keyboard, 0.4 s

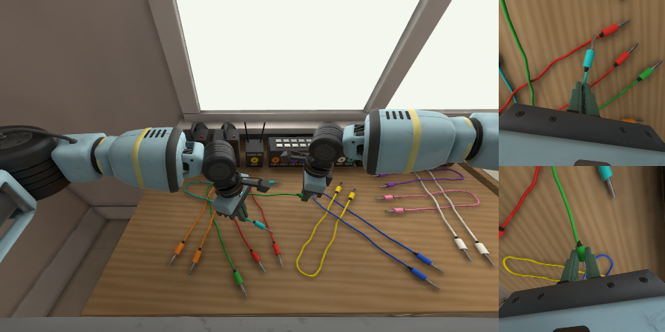R 177 447 307, 0 100 0, 23 0 97, 13. L -18 451 238, 22 97 -10, -42 1 -91, 4. Base. Head 0 46. Camera 503, 0 72 70, 100 0 0

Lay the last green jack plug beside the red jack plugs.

R> a25 r6 s82 k2 e14 l4 x13 L> a40 f3 s56 e21 x4
